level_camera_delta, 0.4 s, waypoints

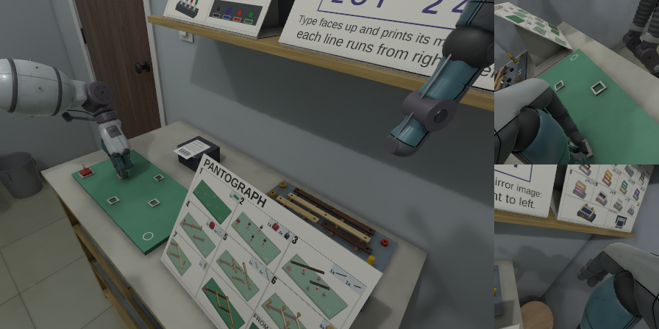R 192 87 174, 0 100 -1, 100 0 7, 119, tips 21 -14 152, 30 130 154, 6 130 155. L -394 570 728, 1 100 0, -72 1 70, 8, tips 22 -37 153, 24 -74 155, 9 -56 78. Base. Camera 609, 3 58 81, 100 -6 0

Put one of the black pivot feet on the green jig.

R500500500t500500500 L500501500500500500513t500507500i498487499m500502508 B500500500
